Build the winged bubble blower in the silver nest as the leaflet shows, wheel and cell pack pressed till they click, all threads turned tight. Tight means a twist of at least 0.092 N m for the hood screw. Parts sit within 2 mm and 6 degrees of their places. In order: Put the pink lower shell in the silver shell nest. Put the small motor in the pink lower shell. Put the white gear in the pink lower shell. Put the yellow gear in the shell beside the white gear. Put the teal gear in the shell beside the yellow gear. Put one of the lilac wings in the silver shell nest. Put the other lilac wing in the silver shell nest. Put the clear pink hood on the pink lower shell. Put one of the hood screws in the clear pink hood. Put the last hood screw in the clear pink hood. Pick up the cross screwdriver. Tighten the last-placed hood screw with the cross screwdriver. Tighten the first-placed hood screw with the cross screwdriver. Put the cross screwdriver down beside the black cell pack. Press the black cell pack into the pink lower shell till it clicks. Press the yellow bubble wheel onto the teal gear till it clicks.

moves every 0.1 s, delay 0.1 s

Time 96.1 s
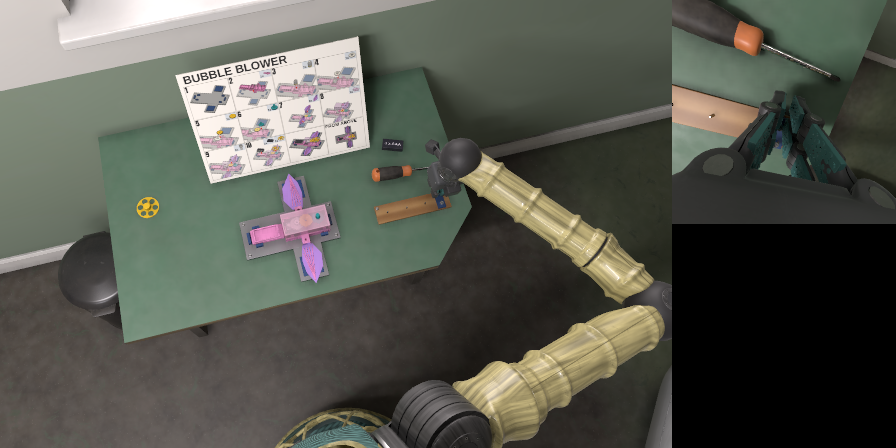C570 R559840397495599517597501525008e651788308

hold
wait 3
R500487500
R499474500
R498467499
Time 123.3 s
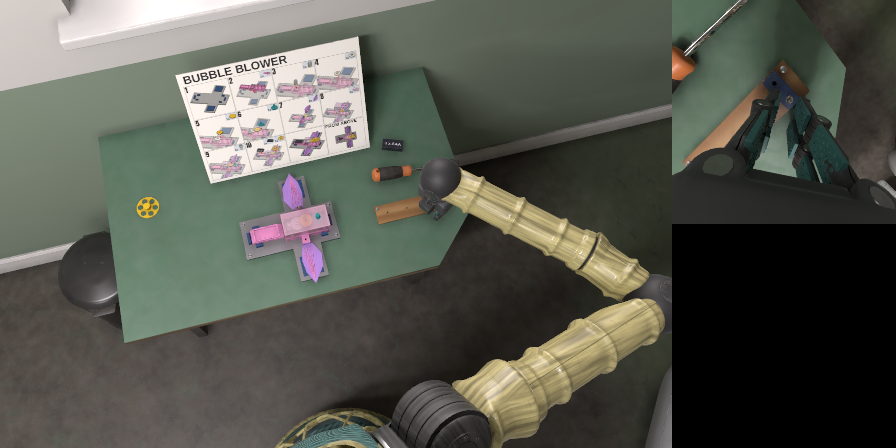C570 R558842384512599512570500428019e650786310

R499499500
hold
hold
hold
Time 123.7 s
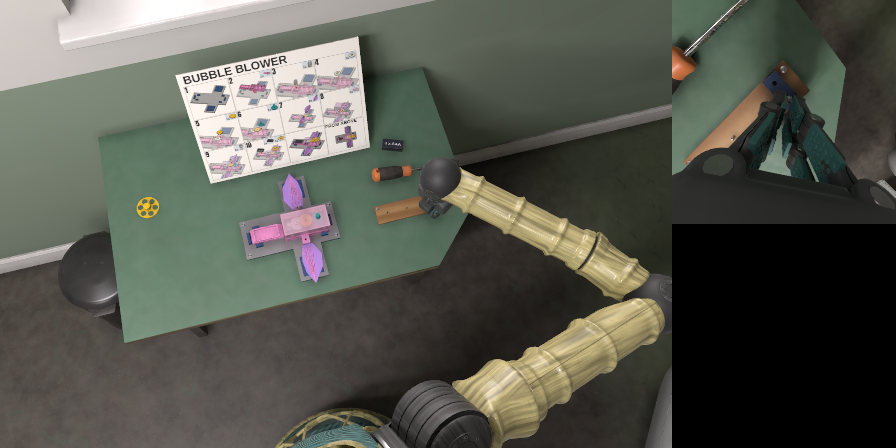C570 R557842384512599512570500428008e650786311

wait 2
R500487500
R500473500
R498465499500499500500
R494464497500498500500
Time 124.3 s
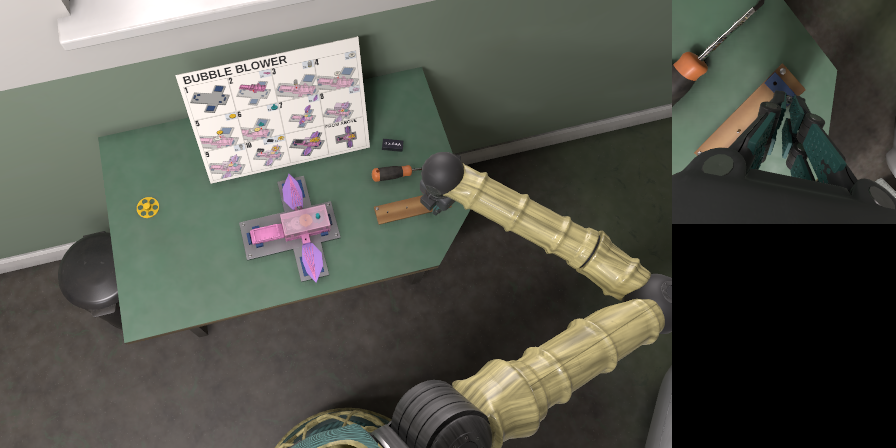C570 R557832384512599512570500429008e650786311

R479467493500492499500
R463473488500486499500
R449482484499481499500
R442489480499478500500
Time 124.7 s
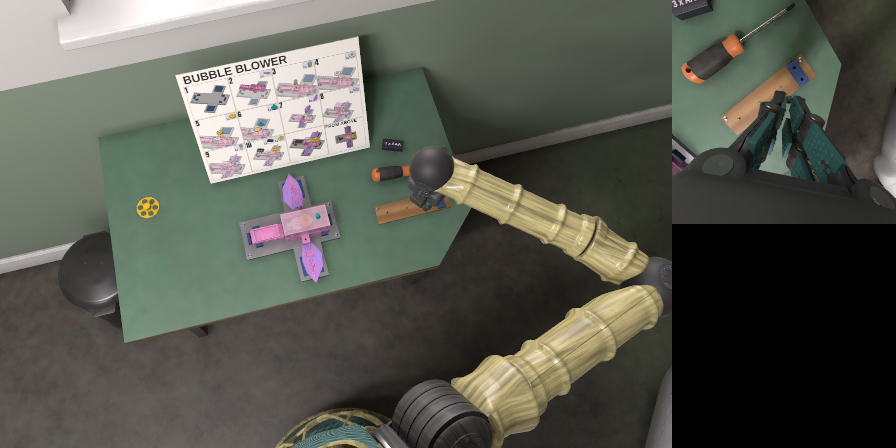C570 R543821380510598514582500443008e646776322

R439493479500477500500
R440495479500477501500
R441498480499478501500
R442500481499478501500
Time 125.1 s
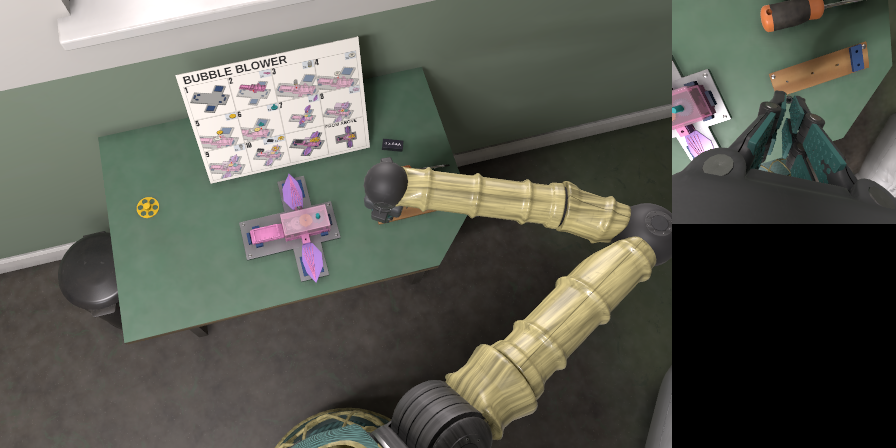C570 R518819371506598517596499473008e633752342

R443502480499478501500
R444504480500478501500
R443507480500478501500
R442509481499478501500
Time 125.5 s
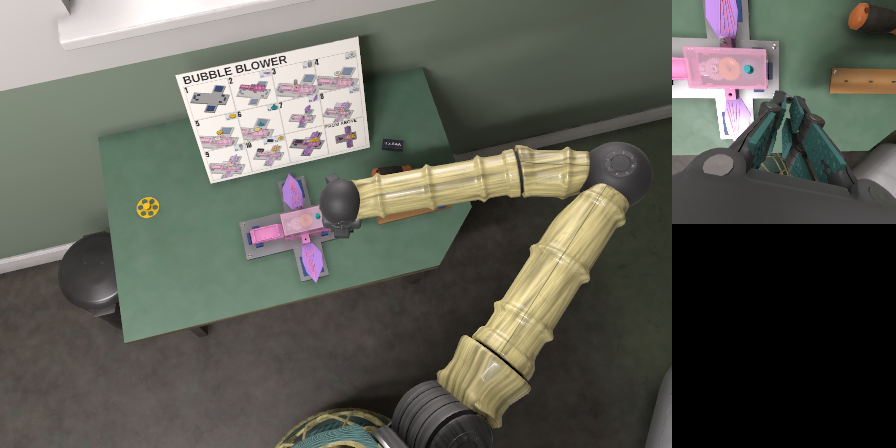C570 R494821363501598518600498506008e608730359

R452514484499482501500
R470522490499489502500
R487527495499494502500
R497526498
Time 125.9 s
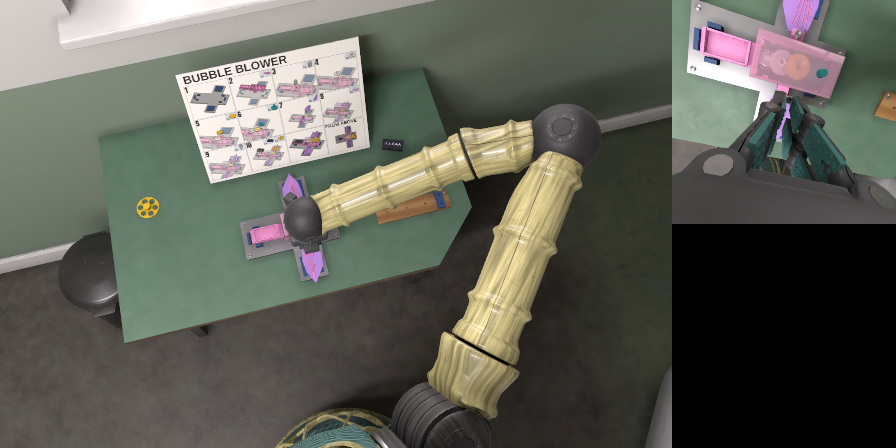C570 R480829358497599516597499524008e590724368

R499519500
R499508500
hold
hold
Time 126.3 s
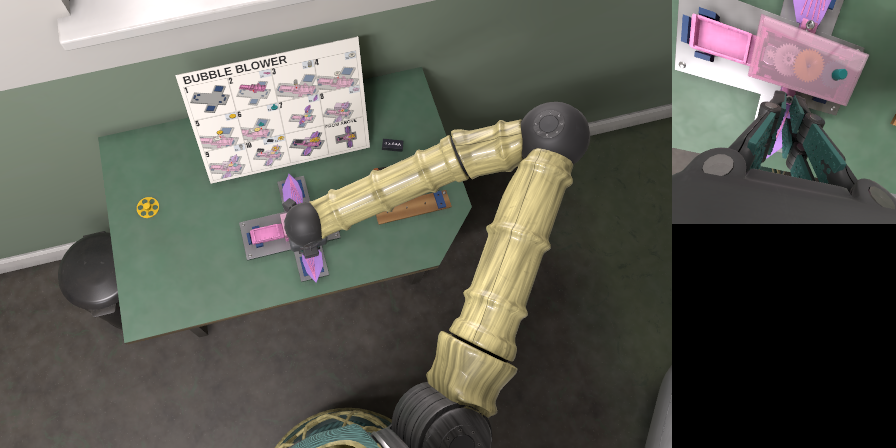C570 R479834358496599516597500524008e588725369

R500500500
R500501500
R500503500501500500500
R500505500
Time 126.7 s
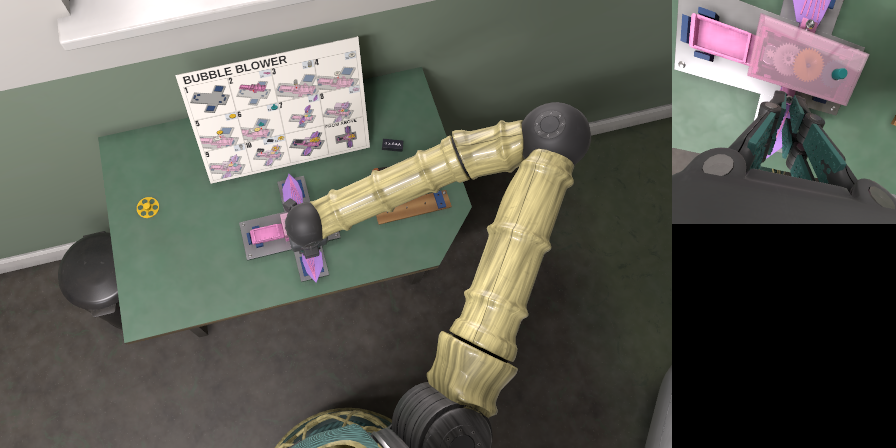C570 R480835358496599516597500524008e588726369

R499506500501500500500
R500506500e500506502
R500505499
R500505499
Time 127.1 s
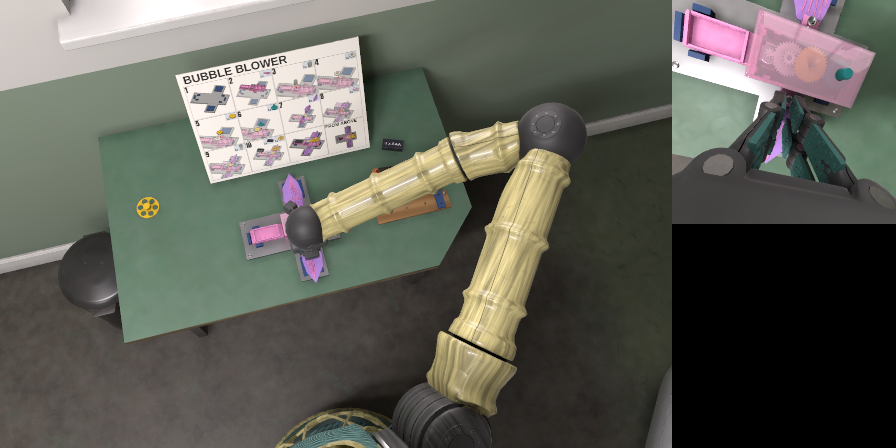C570 R479837358496598517597500524008e587727370

hold
R500500500
hold
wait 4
R500500500500500500512
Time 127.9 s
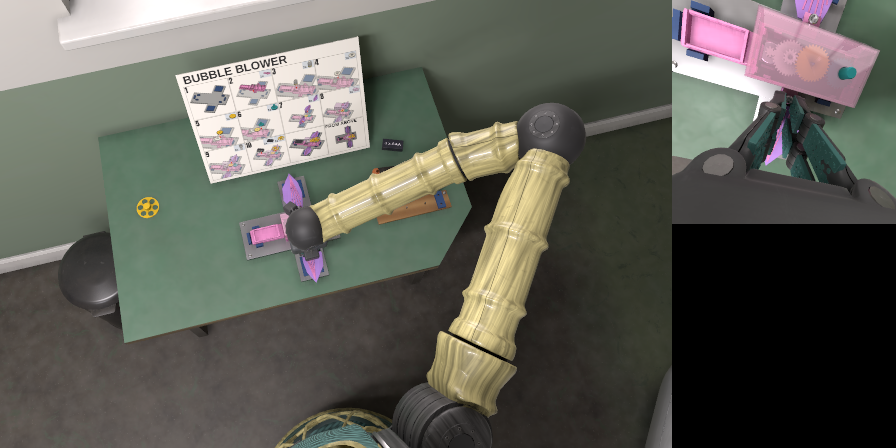C570 R479838358496598517597500524008e587727370

hold
R500499500
hold
R500499499
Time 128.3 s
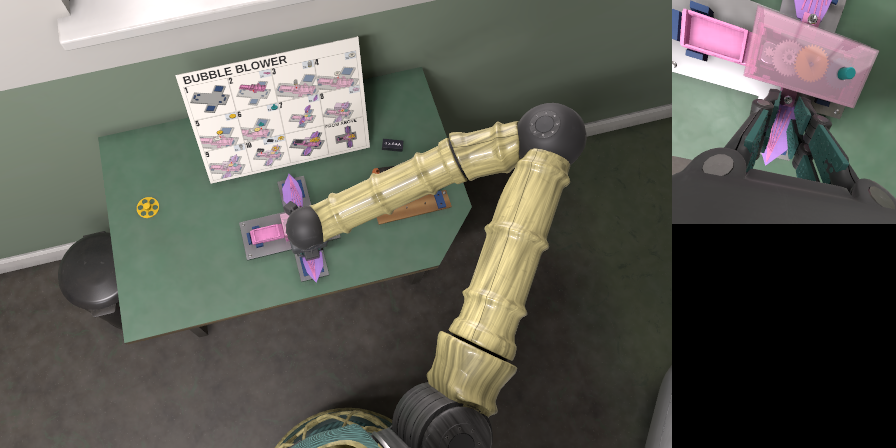C570 R479838358496598517597500524020e587727370

hold
hold
R500487500
R501474501500499500500
R505467506499495500500
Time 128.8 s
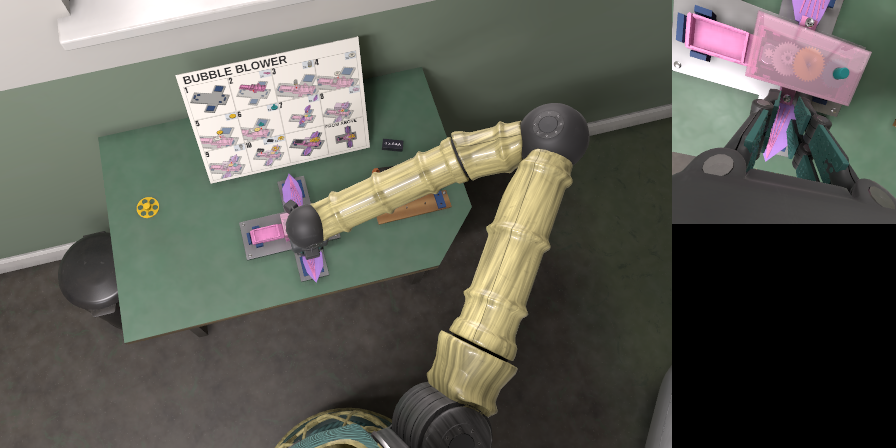C570 R480832359496598517597500525020e590726368

R513468513499489499540
R523477523498481499500
R530486531497474499500
R534492536497470498500e547529476
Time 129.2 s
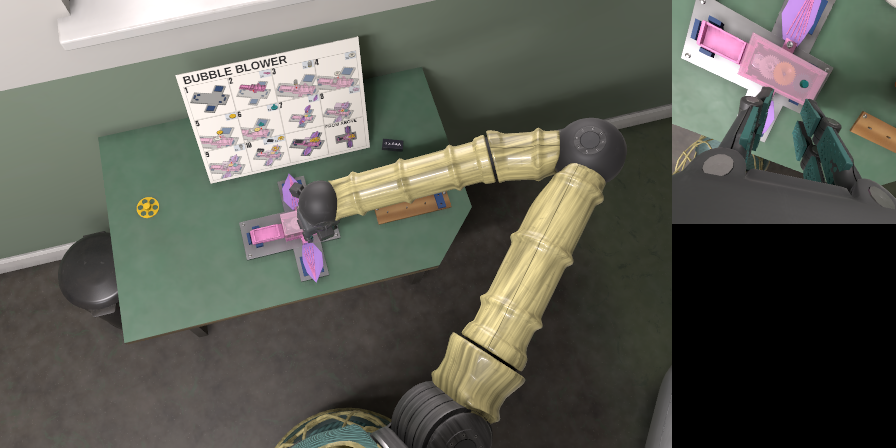C570 R489822368492599512587501550060e608729359

R535496536497469497500
R536498536497469496500
R536499536498469496500
R535501537499469496500
